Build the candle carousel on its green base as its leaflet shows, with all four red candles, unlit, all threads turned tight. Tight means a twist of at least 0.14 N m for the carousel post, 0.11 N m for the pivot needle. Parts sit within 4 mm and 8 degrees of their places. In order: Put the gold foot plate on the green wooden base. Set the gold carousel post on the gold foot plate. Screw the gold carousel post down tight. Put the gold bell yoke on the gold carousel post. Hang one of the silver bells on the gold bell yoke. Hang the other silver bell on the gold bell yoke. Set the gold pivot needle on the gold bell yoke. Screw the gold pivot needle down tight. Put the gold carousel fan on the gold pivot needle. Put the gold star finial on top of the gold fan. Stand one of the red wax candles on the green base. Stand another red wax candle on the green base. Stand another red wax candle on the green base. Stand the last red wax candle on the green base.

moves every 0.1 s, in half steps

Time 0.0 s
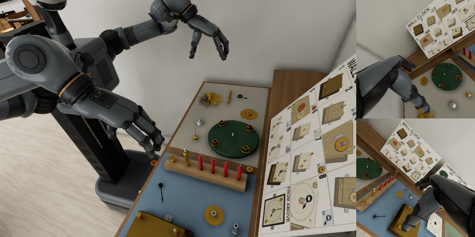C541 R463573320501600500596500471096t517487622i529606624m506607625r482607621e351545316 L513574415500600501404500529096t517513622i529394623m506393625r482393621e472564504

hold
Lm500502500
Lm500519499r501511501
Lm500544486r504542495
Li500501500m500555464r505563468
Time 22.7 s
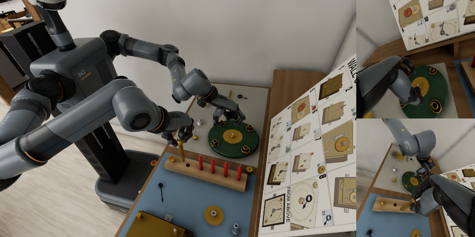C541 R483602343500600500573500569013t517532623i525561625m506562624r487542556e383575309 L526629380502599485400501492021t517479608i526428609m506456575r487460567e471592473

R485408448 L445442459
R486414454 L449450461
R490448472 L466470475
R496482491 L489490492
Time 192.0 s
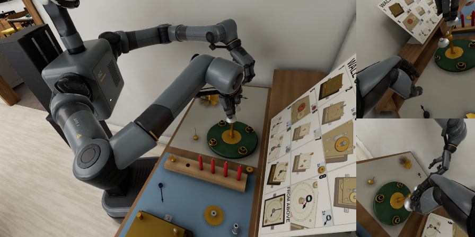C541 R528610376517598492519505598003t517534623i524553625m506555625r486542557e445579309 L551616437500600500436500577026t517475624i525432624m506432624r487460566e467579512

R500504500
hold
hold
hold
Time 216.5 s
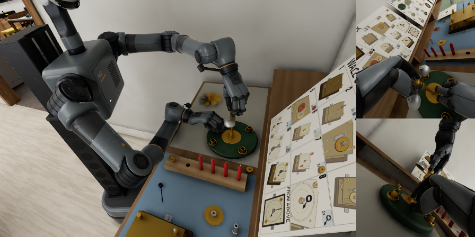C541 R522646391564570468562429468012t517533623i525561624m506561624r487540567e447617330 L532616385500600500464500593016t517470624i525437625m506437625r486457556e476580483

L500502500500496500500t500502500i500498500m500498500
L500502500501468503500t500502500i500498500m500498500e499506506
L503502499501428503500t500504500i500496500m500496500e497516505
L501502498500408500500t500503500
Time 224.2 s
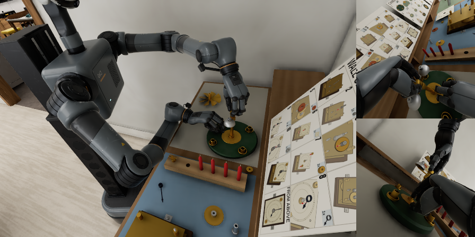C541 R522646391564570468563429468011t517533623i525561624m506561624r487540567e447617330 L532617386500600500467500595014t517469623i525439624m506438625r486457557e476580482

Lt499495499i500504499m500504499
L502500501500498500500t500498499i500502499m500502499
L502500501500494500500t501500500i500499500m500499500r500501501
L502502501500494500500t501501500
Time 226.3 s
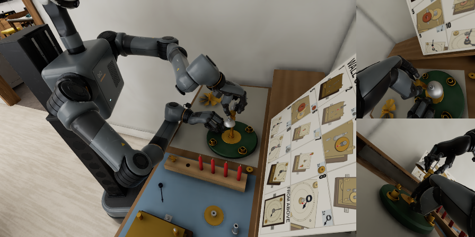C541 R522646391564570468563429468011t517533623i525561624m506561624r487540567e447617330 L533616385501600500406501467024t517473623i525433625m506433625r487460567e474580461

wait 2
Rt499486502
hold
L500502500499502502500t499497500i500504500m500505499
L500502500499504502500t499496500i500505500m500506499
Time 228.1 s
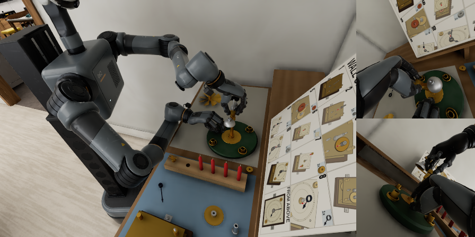C541 R522646391564570468563429468011t517534624i525561624m506561624r487540567e447617330 L532617385500600500400500500014t517469623i525439624m506438625r487460560e475580468

L499500502498596499500t501490498m500506498
L499500502498598499500t501489497r500499498
Rt499485502 L499500502498598499500
L499500502500596500500m500506497r500499499
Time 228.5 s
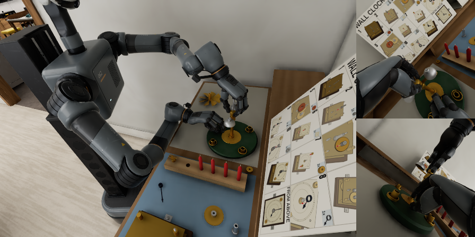C541 R522646391564570468563429468011t517533624i525561624m506561624r487540567e447617330 L532617385500600501426500568014t517468623i525438625m506438625r487459558e475581482

L501500503500596500500r500499499
L502500501497586501500
Rt499485501 L500500500497550501500
hold
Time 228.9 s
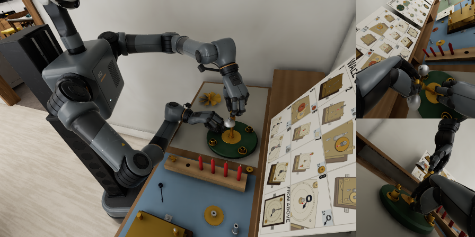C541 R522646391564570468563429468012t517533623i525561624m506561624r487540567e447617330 L532617385501600500468501595014t517469623i525439624m506439625r487458557e475581482

hold
hold
L501500498500496500500t500493498i500504499m500504499r500499500
L501500498500492500500t500498500i500501500m500501500r500499500e501494503
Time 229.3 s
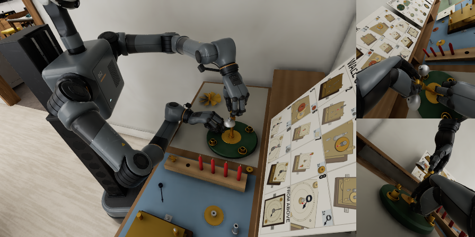C541 R522646391564570468563429468012t517533623i525561624m506561624r487540567e447617330 L532617385500600500466500594014t516469623i525439625m506438625r486458557e475581482

L500500500t500501500i500499500m500499500r500501500e500494504
L500500500500492500500i500498500m500498500r500501500e500498504
L501502498501460503500t500501500i500498500e499496511
Rt499487503 L501502498501424503500t500502500i500497500m500498500
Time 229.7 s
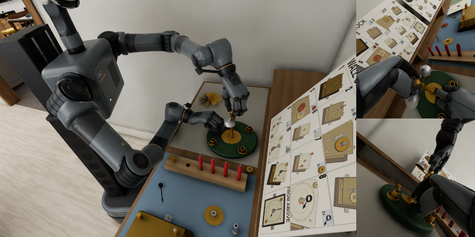C541 R522646391564570468562429468012t517533623i525561624m506561624r487540567e447617330 L532617385499600500446500584018t516471624i525436625m506436625r487458557e475580483

L499500497500404500500t501503500i500497500m500497500
L502500496500400500500t501502500
L505502496500398500500m500499499
L505502498502398501500i500499500r500501503
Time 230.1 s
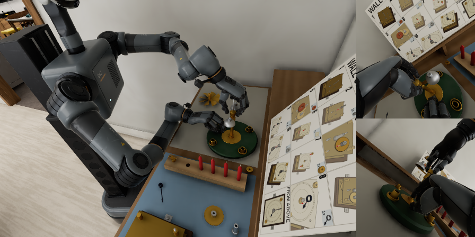C541 R522646391564570468562429468011t517533624i525561624m506561624r487540567e447617330 L532617385500600499403500524023t517473624i525434625m506434624r487458557e476580478

L504502497502400501500r500501505e498490417
L503502499502404501500r500502506
L503500499502436501500r500501506
Rt499486502 L502502501503476499500
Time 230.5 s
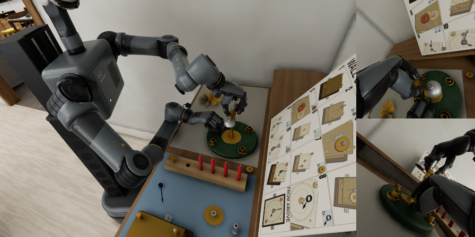C541 R522646391564570468562429468011t517533624i525561624m506561624r487540567e447617330 L532616384500600499405500468024t517473624i525433625m506433624r487460564e475579462

Rt499486502 Lr500499503
hold
hold
hold
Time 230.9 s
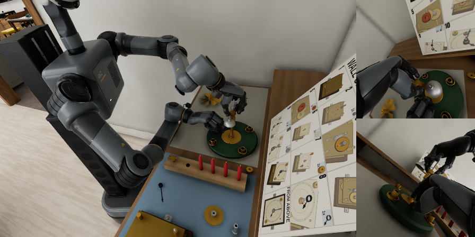C541 R522646391564570468562429468011t517533624i525561624m506561624r487540567e447617330 L532616385501600500405501468024t517473624i525433625m506433624r487460566e474579462

L503500499500502500500t500495500i500505500m500504500
L503500499499506502500
L502500501499508502500t500495500i499505500m500504500
L500502500500506500500t500498500i499505500m500499500
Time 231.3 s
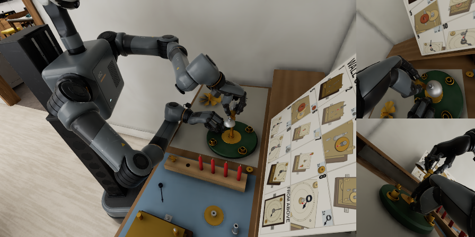C541 R522646391564570468563429468011t517533624i525561624m506561624r487540567e447617330 L532616385500600500404500471016t517469624i525438625m506436625r487460566e475579463

L500502500500506500500i500501500m500501500
L502502501500506500500t500494498i500503499m500503499r500500499
L502502501500504500500t500492497i500504498m500505498r500500497
hold
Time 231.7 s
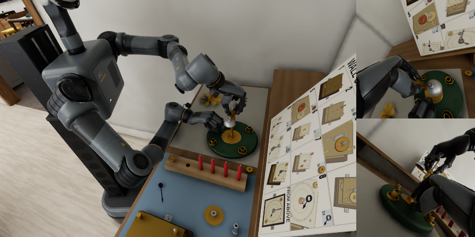C541 R522646391564570468563429468011t517533624i525561624m506561624r487540567e447617330 L532616385501600500403500475014t517468623i525438625m506437624r487459565e475579464

Rt498485501 Lt500492498i500505499m500505499r500500497
Lr500500497
Lr500500497
hold
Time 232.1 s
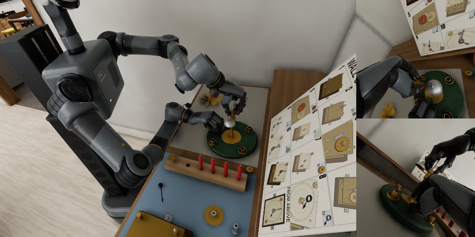C541 R522646391564570468562429468012t517533622i525561624m506561624r487540567e447617330 L532616385501600500403500475014t517469623i525439625m506437625r487459561e475579464

Lr500500497
Rt499487503
hold
Lr500499498
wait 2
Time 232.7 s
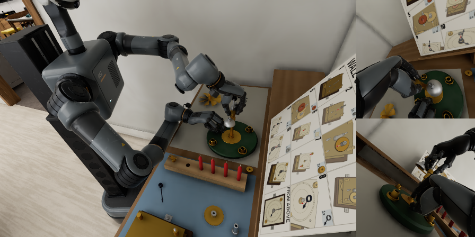C541 R522646391564570468562429468012t517533623i525561624m506561624r487540567e447617330 L532616385501600500403500475014t517469623i525439625m506437625r487459557e475579464

L499502502500542500500r500499499
L499502502500584500500e509504576
Rt498487502 L498500504500596500500
L498502504500598500500t500490497i500505498m500505497r500499500
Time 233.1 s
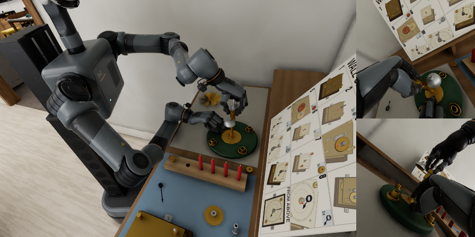C541 R522646391564570468563429468012t517533623i525561624m506561624r487540567e447617330 L532617385500600500403500523014t517468623i525439625m506437625r486458556e476579476

L501502503498600499500t500490497i500506498m500506497e499502556
L501500503498598499500t500489497
L502500505498594499500
L503500504497590501500
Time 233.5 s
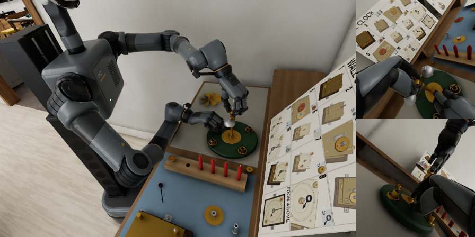C541 R522646391564570468563429468011t517533623i525561624m506561624r487540567e447617330 L531617385500600501444500583013t517467623i525439625m506437624r486457556e475580484

L504500502497558501500
L502500501500522500500
L502500501500504500500
Lt500493498i500505498m500505498
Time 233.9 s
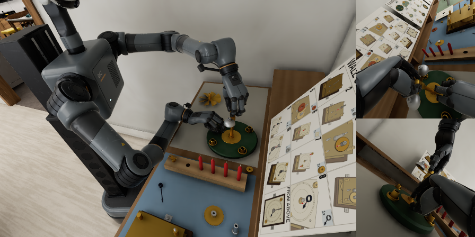C541 R522646391564570468563429468012t517533623i525561624m506561624r487540567e447617330 L531617386500600500468500595013t517467623i525439625m506437624r486457556e476580483

Lt500495499i500504499m500504499
L502500501500496500500t500498500i500501500m500502500
L502500501500492500500t500500499i500499500m500499500
Lt500501500i500499500
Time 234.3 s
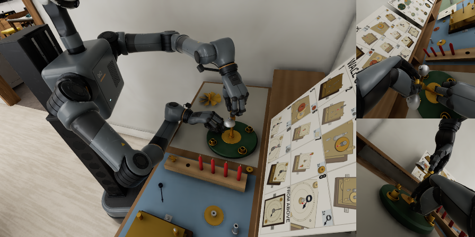C541 R522646391564570468562429468012t517533623i525561624m506561624r487540567e447617330 L531617386500600500464500593016t517469623i525437625m506435625r486457556e476580483

L503502499499494502500t500501500i500499500m500498500
L503502499501464503500t500502500i500498500m500498500e498514504
L503502499502426501500t500503500i500497500m500497500e498518504
L502500496500406500500m500499500
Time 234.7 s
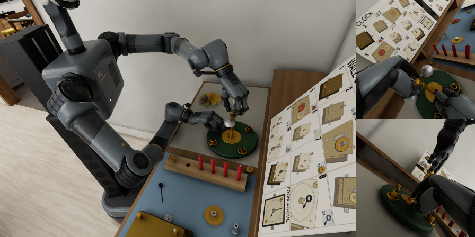C541 R522646391564570468563429468011t517533623i525561624m506561624r487540567e447617330 L532617386500600500433500574021t517471623i525434625m506433625r486457556e475582484

Rt499488503 L502500496500400500500i500498500
L502502496500400500500r500501501
L503502495502400501500t500501500r500501505
Rt499487502 L505500496502398501500r500503506e498486417
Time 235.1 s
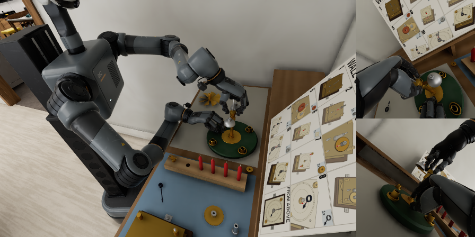C541 R522646391564570468563429468011t517534624i525561624m506561624r487540567e447617330 L532617385500600499400500507023t517473623i525433625m506433625r487458560e475582474

L504502497502402501500r500502507e493478412
L503500499502434501500r500501505
Rt499486501 L500500500503472499500
Lr500500502
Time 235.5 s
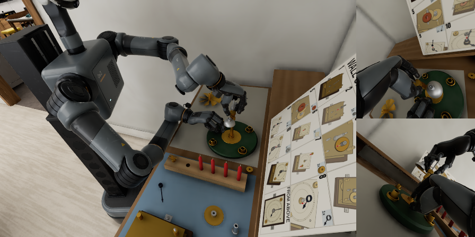C541 R522646391564570468563429468011t517533624i525561624m506561624r487540567e447617330 L532616385501600500406501467023t517473623i525433625m506433625r487460566e474580462

hold
Lt500499500i500503499m500502499
Rt499486502 L501502498499504502500t500496500i499507499m500506499
L503502499499506502500m500505500
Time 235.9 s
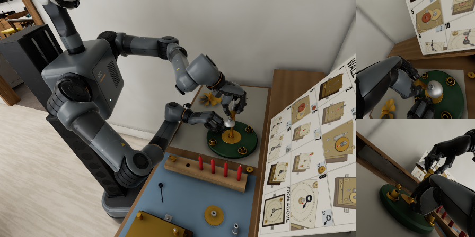C541 R522646391564570468563429468012t517533623i525561624m506561624r487540567e447617330 L532616385500600500405500469018t517471623i525437624m506437624r487460566e474580462

L502502501500506500500t500496500m500504500
L500502500500508500500t500499500i500499500m500499500
L500502500500508500500t500495498i500502499m500501499r500500499
L502502501500506500500t501491497i500505498m500504498r500500497
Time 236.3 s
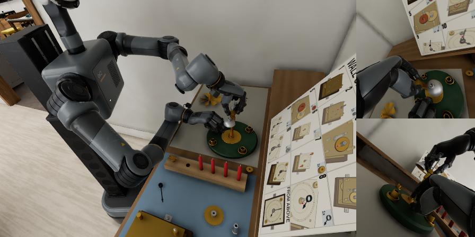C541 R522646391564570468563429468012t517533623i525561624m506561624r487540567e447617330 L532616385500600500404500474016t517470623i525438624m506437624r487460566e475580463

Lt501489497i499506498m500506498
Lr500500497
Lm500504499r500500497
Lr500500497
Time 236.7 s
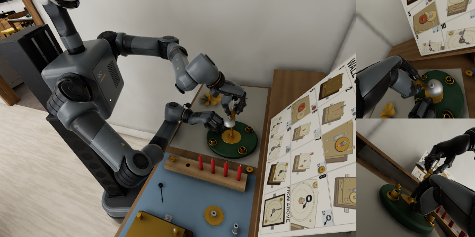C541 R522646391564570468562429468012t517533623i525561624m506561624r487540567e447617330 L532616385500600500403500474014t517469623i525438624m506438624r487460562e475580464

L503500499500504500500r500500497
L502500501500534500500r500500497
Rt498487502 L500500500500574500500
L499500502500594500500t500492498i500504499r500499498e505500583
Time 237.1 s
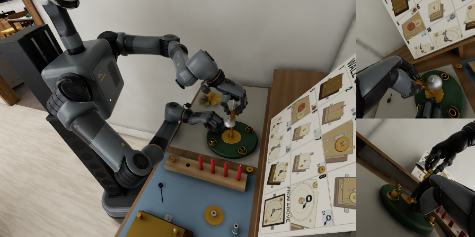C541 R522646391564570468563429468012t517533623i525561624m506561624r487540567e447617330 L532617385500600500401500511014t517469623i525439624m506438624r487460558e475581471

Rt498487503 L499500502498598499500t500491497i500505499
L499502502498598499500r500499499
L499502502500598500500r500499499
L501502503500598500500m500505498r500499499
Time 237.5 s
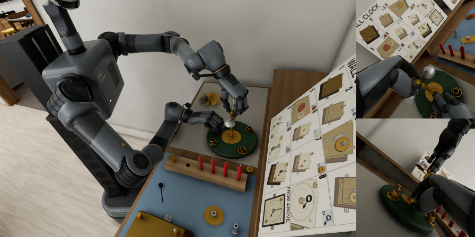C541 R522646391564570468563429468011t517533624i525561624m506561624r487540567e447617330 L532617385500600501434499575014t517468623i525438624m506438624r487458557e475581483

L501502503498594499500
L501500503497566501500
L502500501497526501500
hold
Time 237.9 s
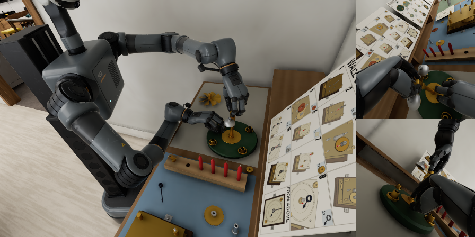C541 R522646391564570468563429468011t517534624i525561624m506561624r487540567e447618330 L532617386500600499468501595014t517468623i525438624m506438624r487458557e476581482

Rt499486501 Lt500495499i500504499m500504498r500499500
Lt500496499i500503499m500503498
L502500501502498501500t500498500i500501500m500501500
Rt499486502 L502500501502494501500t500499500i500499500m500500501r500501500
L502500501500494500500t500501500i500499500m500499500
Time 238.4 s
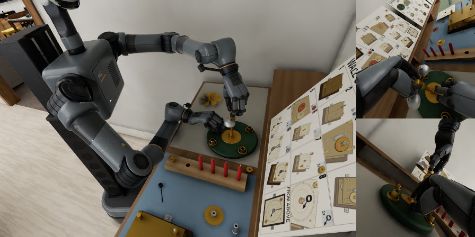C541 R522646391564570468563429468012t517533623i525561624m506561624r487540567e447618330 L532617386500600500465500594016t517469623i525437625m506437625r486457557e476581482

L502502501500494500500t500501500i500498500m500498500
L502502501500466500500t500502500i500498500
L501502498501430503500m500498500
L499502497501408503500t500501500
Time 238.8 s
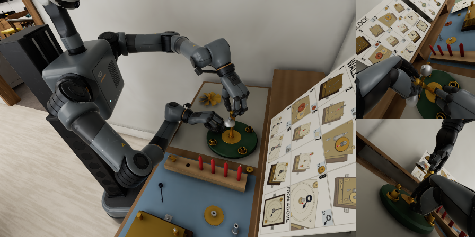C541 R522646391564570468563429468012t517533623i525561624m506561624r487540567e447618330 L532617386499600500441500581020t517471623i525435625m506435625r487458557e475581484

L502500496500400500500
L503500495500398500500e502490458
L502502496500400500500i500499500r500500501
L504502497502400501500t500501500m500499500r500501505
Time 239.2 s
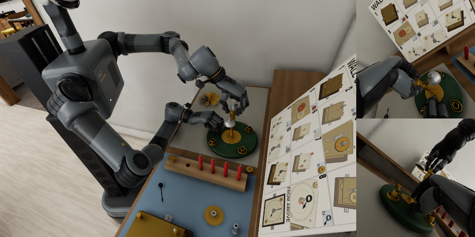C541 R522646391564570468562429468012t517533623i525561624m506561624r487540567e447617330 L532616385500600499402500518021t517471623i525434625m506434625r487458557e476579476

L504502497502400501500r500501505
L501502498502430501500t500501500r500501505
L500502500502470501500
Rt498487502 Lt500501500r500501503
